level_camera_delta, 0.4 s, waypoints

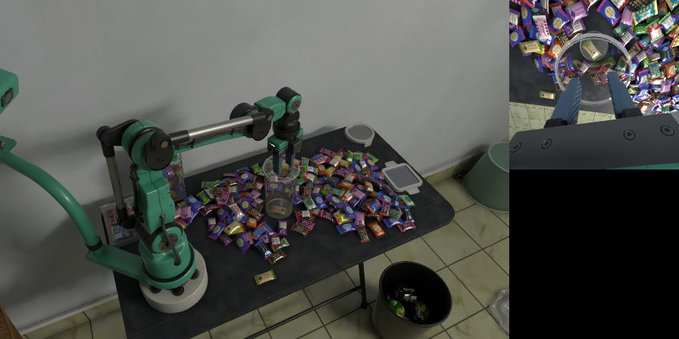R 62 623 614, 0 100 0, 72 0 70, 30. Camera 795, -1 72 69, 100 1 0

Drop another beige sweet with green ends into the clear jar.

R492477456499481502500
